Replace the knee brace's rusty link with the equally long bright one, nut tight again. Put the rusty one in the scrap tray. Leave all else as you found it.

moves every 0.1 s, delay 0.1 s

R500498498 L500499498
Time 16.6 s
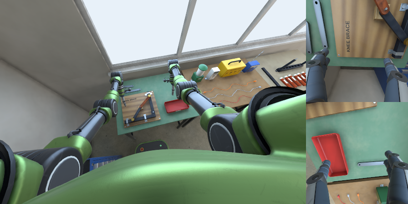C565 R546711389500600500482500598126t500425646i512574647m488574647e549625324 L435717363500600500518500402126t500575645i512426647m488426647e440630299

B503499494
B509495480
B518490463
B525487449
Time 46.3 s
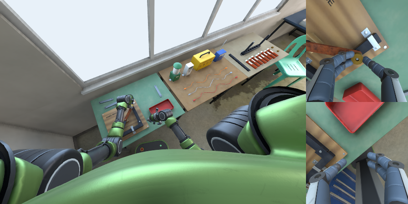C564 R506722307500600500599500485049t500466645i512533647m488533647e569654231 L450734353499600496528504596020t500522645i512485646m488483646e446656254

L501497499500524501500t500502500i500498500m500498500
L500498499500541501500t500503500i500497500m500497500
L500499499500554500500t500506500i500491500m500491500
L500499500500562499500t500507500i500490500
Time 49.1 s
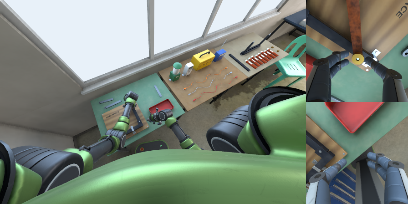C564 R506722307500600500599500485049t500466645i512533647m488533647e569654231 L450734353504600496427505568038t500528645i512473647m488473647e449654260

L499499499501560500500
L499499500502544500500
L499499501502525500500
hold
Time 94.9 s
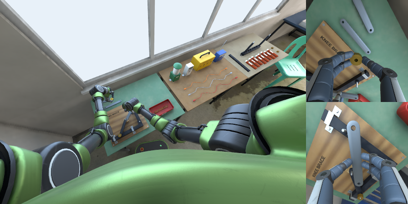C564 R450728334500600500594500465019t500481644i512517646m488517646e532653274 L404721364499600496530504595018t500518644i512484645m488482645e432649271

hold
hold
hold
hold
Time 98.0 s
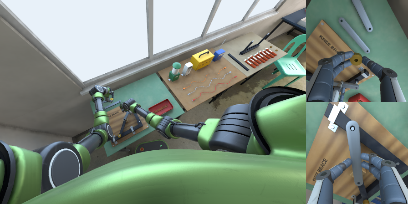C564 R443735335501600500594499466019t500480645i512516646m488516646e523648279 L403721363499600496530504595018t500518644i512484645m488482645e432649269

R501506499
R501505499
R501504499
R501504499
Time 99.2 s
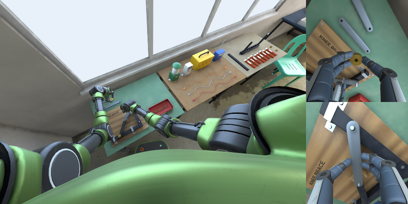C564 R443739335501600500594499466024t500478645i512518646m488518646e521647280 L403721363499600496530504595018t500518644i512484645m488482645e432649270

Rt500496500i500504500m500504500
Rt500495500i500506500m500506500
Rt500497500
Ri500504500m500504500
hold
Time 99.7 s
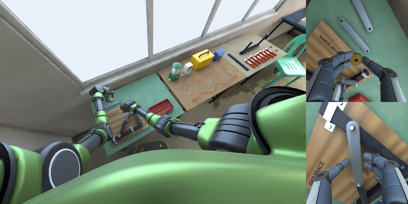C564 R443739335501600500594499466034t500473645i512524646m488524646e521647280 L403721363499600496530504595018t500518644i512484645m488482645e432649269

R501498499
R501495499
R501491499
R501488499
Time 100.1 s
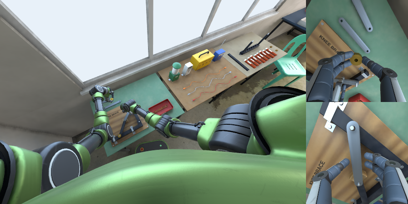C564 R443738335501600500594499466035t500473645i512525646m488525646e522648280 L403721363499600496530504595018t500518644i512484645m488482645e432649269

R501486499
R501484499
R501483499
R502480499
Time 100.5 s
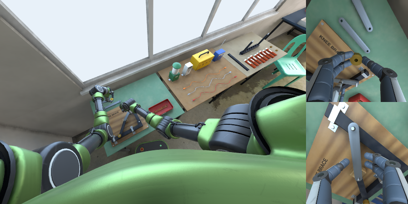C564 R443733335501600500594499466035t500473645i512525646m488525646e524649278 L403721363499600496530504595018t500518644i512484645m488482645e432649270

R505477498 L503499499
R513476497 L513499496
R524477494 L525499493
R536482490 L538499490
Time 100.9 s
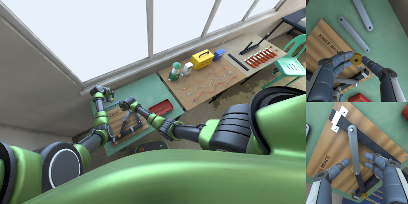C564 R447725334501600500594499466035t500473645i512525646m488525646e529651275 L407721362499600496530505595018t500518644i512484645m488482645e434650268

R547487487 L547498488
R555493485 L554499486500499500500
R558496484 L558500485
R560497484 L558500485
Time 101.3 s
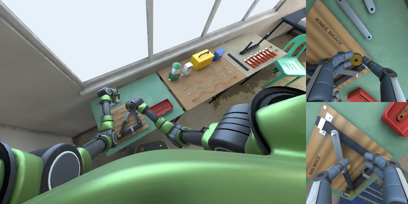C564 R463722330500600500594500466035t500473645i512525646m488525646e543656265 L424721358499600496529505596018t500518644i512484645m488482645e440654260

R560497484 L554500486
R560497484 L548500488
R559498484 L541500489500499500500
R557498484 L534500490
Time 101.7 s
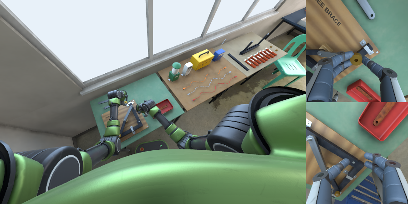C564 R484721324500600500594500466035t500473645i512525646m488525646e556658252 L441721354498600496529505596018t500518644i512484645m488482645e444656254

R554498485 L527499492
R548498486 L517499495
R542498488
R535498490
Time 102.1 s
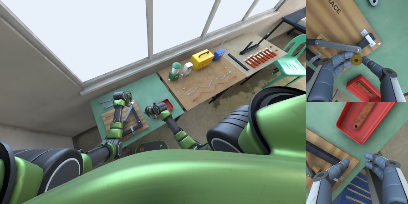C564 R501720320500600500594500466035t500473645i512525646m488525646e563656241 L448721352498600496528505596018t500518644i512484645m488482645e445656252

R529499492
R519499495
R509499497501500500500
hold
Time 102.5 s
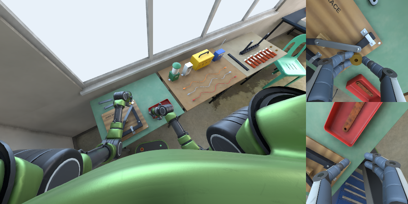C564 R509720318500600500594500466035t500473645i512525646m488525646e564655235 L448721352499600496528505596018t500518644i512484645m488482645e446656252

L501499499
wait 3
L499500499
R499500499
hold
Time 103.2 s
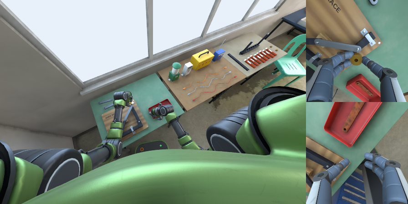C564 R509720318500600500594500466035t500473645i512525646m488525646e564655235 L448721352499600496528505596018t500518644i512484645m488482645e446656252

hold
hold
L500505499
L500512499
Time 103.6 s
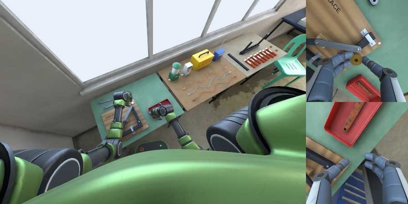C564 R509720318500600500594500466035t500473645i512525646m488525646e564655235 L448722352499600496528505596018t500518644i512484645m488482645e446656252

L500517500
L500518500
L500518500
L500517500
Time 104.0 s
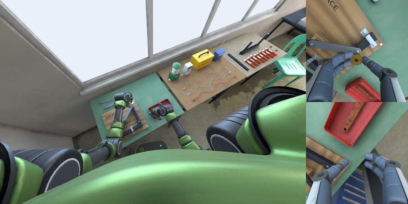C564 R509720318500600500594500466035t500473645i512525646m488525646e564655235 L448728353499600495528505596018t500518644i512484645m488482645e446656253

L500512500
hold
hold
hold
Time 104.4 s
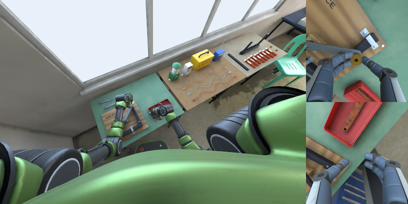C564 R509720318500600500594500466035t500473645i512525646m488525646e564655235 L448731353499600495528505596018t500518644i512484645m488482645e445656254

L501500498
hold
L500502499
L500504499
L500506499
